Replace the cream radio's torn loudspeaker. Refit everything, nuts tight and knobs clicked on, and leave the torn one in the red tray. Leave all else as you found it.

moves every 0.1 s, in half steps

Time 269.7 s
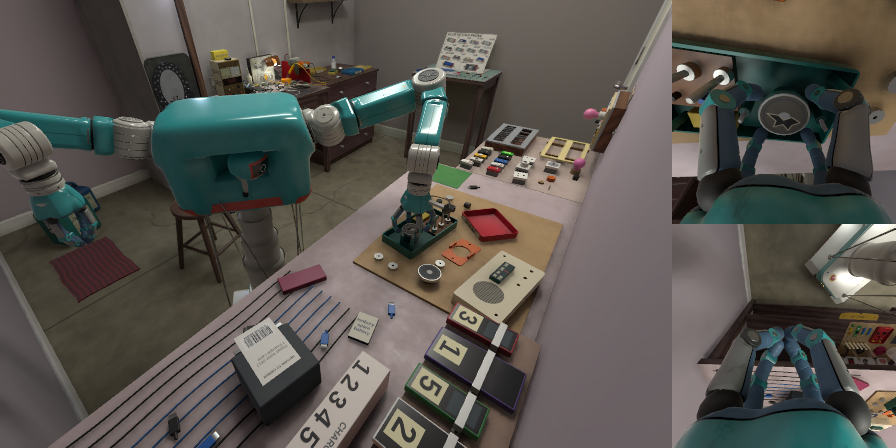C538 R357607377500600500599500516005t500491624i509500624m500509623r491500623e294555413 L549640423501600500506500400061t500537623i537500623m500463623r462500623e564563490

Lt500495500m500505500
Lt500495500i495500500m500505500r505500500
Lt500495500i495500500m500505500r505500500
Lt500499500i499500500m500502500r501500500
Lt500493498i491500498m500510497r509500498
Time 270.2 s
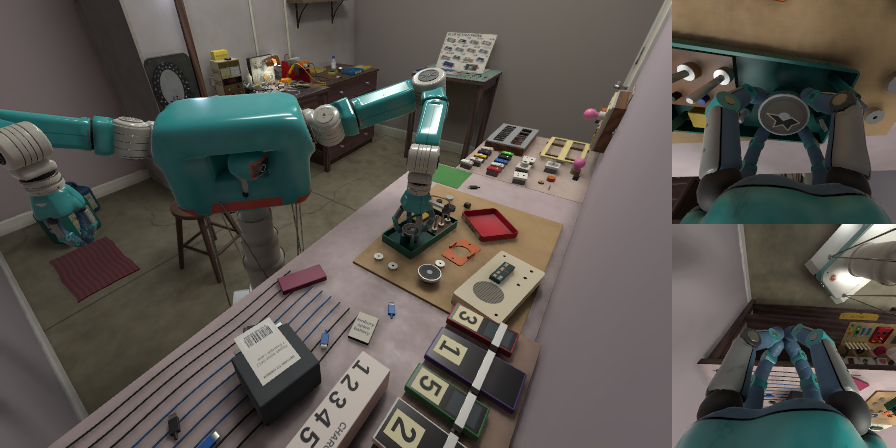C538 R357607377500600500599500516005t500491624i509500624m500509623r491500623e294555413 L549639423501600500506500400053t500533624i533500623m500467624r467500623e564563490

Lt500487495i482500494m500519493r518500494
L500496500t500483493i477500491m500524490r523500491
L500488500t500484494m500523491
L500476500r521500492
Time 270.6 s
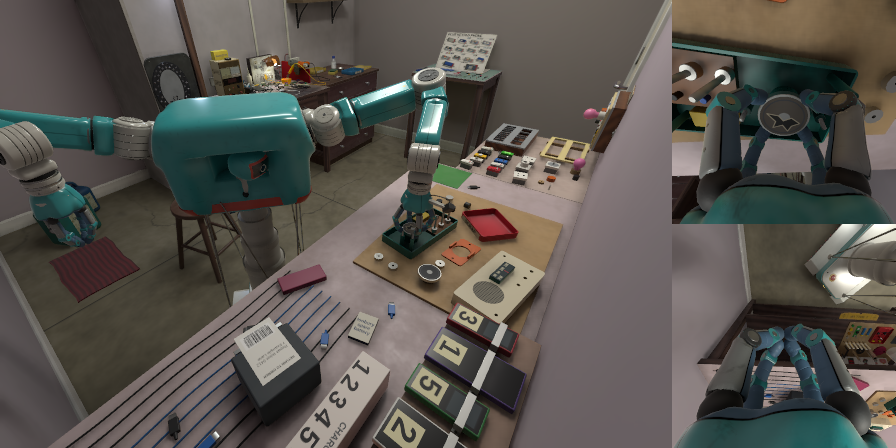C538 R357607377500600500599500516005t500491624i509500624m500509623r491500623e294555413 L549638423500600500506500400049t500531623i531500622m500468623r469500622e564563490

L501458502
L501444502
L501436502
L505438502500502500500
